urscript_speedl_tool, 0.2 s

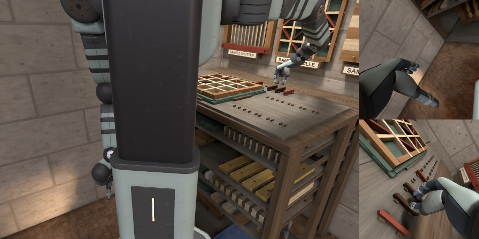R 500 261 1083, 0 100 -1, -58 0 81, 16, tips 12 25 104, 19 53 105, 5 54 105, -8 34 56. L -288 660 757, -3 100 7, 35 8 -93, 81, tips 13 10 103, 18 -89 104, 3 -89 105, -11 -90 102. Base. Camera 1150, 1 40 92, 100 -3 0

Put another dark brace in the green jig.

speedl(in_tool([-0.004, -0.013, 0.025, 0.00, 0.00, 0.00]), a=5) # right
rq_move(204) # right
set_thumb([0.000, 0.000, 0.000]) # right
set_index([0.000, 0.000, 0.000]) # right
set_middle([0.000, 0.000, 0.000]) # right
set_ring([0.000, 0.000, 0.000]) # right
speedl(in_tool([0.000, 0.000, 0.000, 0.00, 0.00, 0.00]), a=5) # left
rq_move(0) # left
set_thumb([0.000, 0.000, 0.000]) # left
set_index([0.000, 0.000, 0.000]) # left
set_middle([0.000, 0.000, 0.000]) # left
set_ring([0.000, 0.000, 0.000]) # left
set_base([0.000, 0.000, 0.00])
